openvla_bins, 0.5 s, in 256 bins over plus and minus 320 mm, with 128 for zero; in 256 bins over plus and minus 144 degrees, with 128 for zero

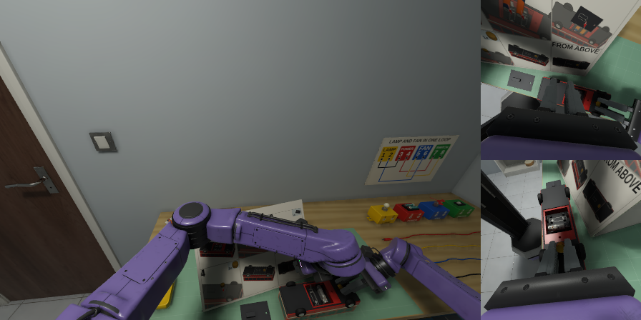R 336 415 568, -74 63 22, -13 -47 87, 16. L 187 322 527, -10 62 78, 97 -10 21, 19. Base. Camera 720, 0 -88 -47

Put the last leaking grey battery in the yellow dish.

128 128 128 128 128 128 0 153 154 137 128 131 130 51 128 128 128
